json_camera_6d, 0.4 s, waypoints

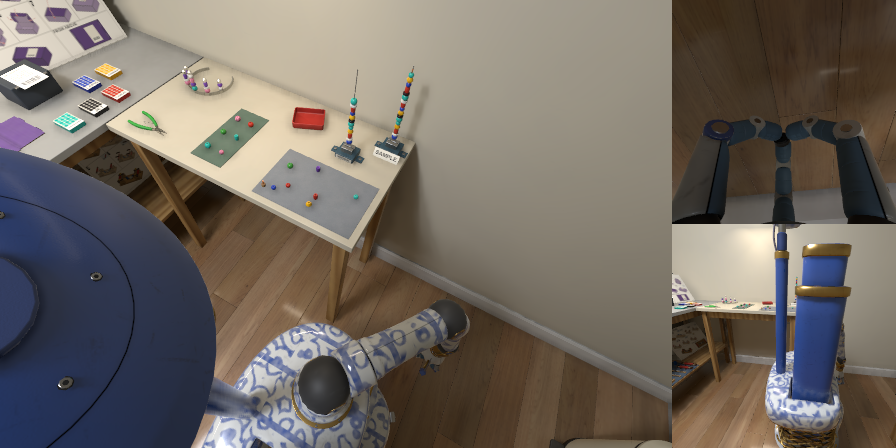R 357 532 1278, -6 55 84, -38 -79 49, 7, tips 0 -11 132, 10 5 132, -11 5 132. Base. Camera 1479, 6 -54 -84
{"arm": {"position": [0.357, 0.532, 1.278], "rotation": [-0.924, 0.287, -0.252, -0.377, -0.787, 0.489], "gripper": 0.007, "thumb": [0.000, -0.011, 0.132], "index": [0.010, 0.005, 0.132], "middle": [-0.011, 0.005, 0.132]}, "base": [0.000, 0.000, 0.000]}

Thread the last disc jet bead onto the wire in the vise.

{"arm": {"position": [0.357, 0.531, 1.277], "rotation": [-0.924, 0.288, -0.250, -0.378, -0.786, 0.489], "gripper": 0.000, "thumb": [0.000, -0.010, 0.131], "index": [0.007, 0.006, 0.131], "middle": [-0.006, 0.002, 0.128]}, "base": [0.000, 0.000, 0.000]}
